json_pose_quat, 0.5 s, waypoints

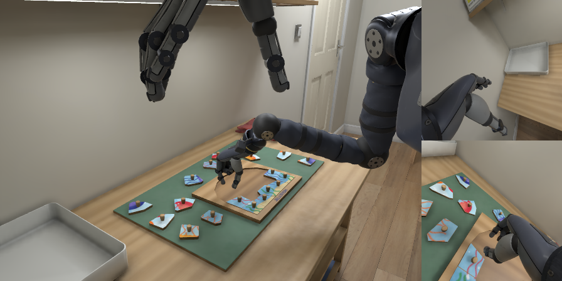R 403 -391 71, 0 0 -100, 74 -67 0, 12, tips 15 28 124, 15 67 125, 7 43 73, -10 41 64, -22 40 58. L 506 138 483, 0 0 -100, -100 0 0, 96, tips 15 12 123, 21 -106 124, 4 -106 125, -13 -107 122, -28 -104 102. Base. Camera 549 435 543, -10 -92 -37, -99 12 -1
{"right": {"position": [0.403, -0.391, 0.071], "rotation": [0.002, 0.913, 0.407, 0.000], "gripper": 0.012, "thumb": [0.015, 0.028, 0.124], "index": [0.015, 0.067, 0.125], "middle": [0.007, 0.043, 0.073], "ring": [-0.010, 0.041, 0.064], "little": [-0.022, 0.040, 0.058]}, "left": {"position": [0.506, 0.138, 0.483], "rotation": [0.000, 0.707, -0.707, 0.000], "gripper": 0.096, "thumb": [0.015, 0.012, 0.123], "index": [0.021, -0.106, 0.124], "middle": [0.004, -0.106, 0.125], "ring": [-0.013, -0.107, 0.122], "little": [-0.028, -0.104, 0.102]}, "base": [0.000, 0.000, 0.000]}

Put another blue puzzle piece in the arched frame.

{"right": {"position": [0.498, -0.509, 0.066], "rotation": [0.000, 0.955, 0.295, -0.001], "index": [0.015, 0.066, 0.125], "middle": [0.007, 0.043, 0.074], "ring": [-0.010, 0.040, 0.066], "little": [-0.021, 0.040, 0.060]}, "left": {"position": [0.507, 0.138, 0.483]}}
